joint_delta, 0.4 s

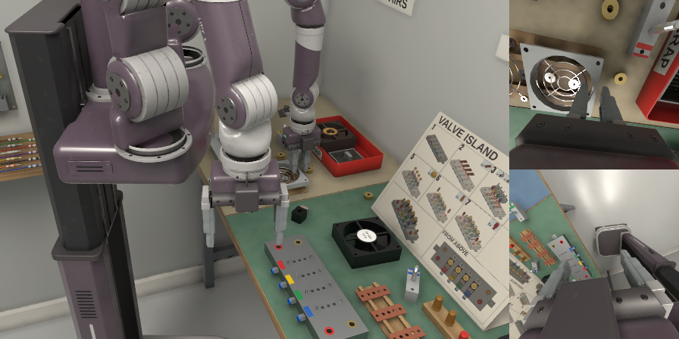R joints 45 -6 33 131 0 21 41, 218 -344 299, 0 0 -100, -100 -6 0, 94. L joints 11 49 46 85 -27 1 -53, 369 248 43, 0 1 -100, 94 34 0, 24. Torso joints 917. Base. Camera 216 -926 799, 2 84 -55, 100 -1 2

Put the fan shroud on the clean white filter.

L499509515475498500502500 B500500500
